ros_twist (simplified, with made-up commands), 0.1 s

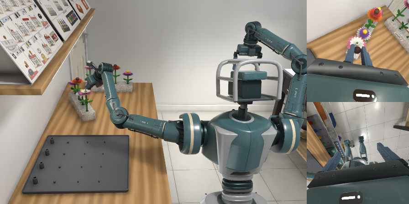R 395 -132 397, 0 0 -100, 0 -100 0, 110. L 533 700 224, 51 50 -69, 70 -72 -1, 20. Base. Camera -1011 465 899, 89 -8 -45, -7 -100 4

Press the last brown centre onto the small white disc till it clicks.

right_twist: {linear: {x: 0.000, y: 0.000, z: 0.000}, angular: {x: 0.00, y: 0.00, z: 0.00}}
right_gripper: {position: 0.110}
left_twist: {linear: {x: 0.000, y: 0.000, z: 0.000}, angular: {x: 0.00, y: 0.00, z: 0.00}}
left_gripper: {position: 0.000}
cmd_vel: {linear: {x: 0.000, y: 0.000}, angular: {z: 0.00}}
